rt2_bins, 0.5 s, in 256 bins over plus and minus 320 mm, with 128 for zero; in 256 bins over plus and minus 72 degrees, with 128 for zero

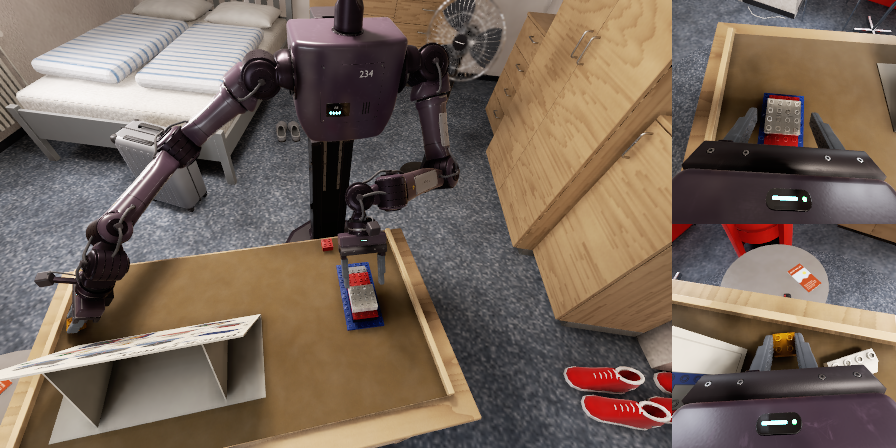R 484 -740 36, 19 -65 -73, -96 -28 0, 30. L 539 -41 111, 67 -3 -74, -4 -100 0, 76. Base. Camera 888 -215 781, -62 16 -77, 20 98 5

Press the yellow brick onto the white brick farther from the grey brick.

0 126 142 143 128 128 134 255 139 149 136 128 129 100 78 128 128 128
